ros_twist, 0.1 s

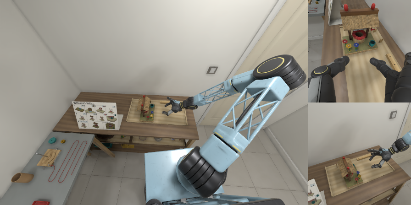R 604 24 186, 35 67 -65, 90 -45 2, 60, tips 0 -42 176, 30 124 157, 0 41 178, -30 124 157. Camera 17 195 998, 64 -7 -76, -10 -99 0

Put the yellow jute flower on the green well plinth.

twist: {linear: {x: 0.025, y: -0.060, z: 0.064}, angular: {x: 0.00, y: 0.04, z: 0.18}}
gripper: {position: 0.060}
thumb: {thumb_x: 0.000, thumb_y: 0.000, thumb_z: 0.000}
index: {index_x: 0.000, index_y: 0.000, index_z: 0.000}
middle: {middle_x: 0.000, middle_y: 0.000, middle_z: 0.000}
ring: {ring_x: 0.000, ring_y: 0.000, ring_z: 0.000}
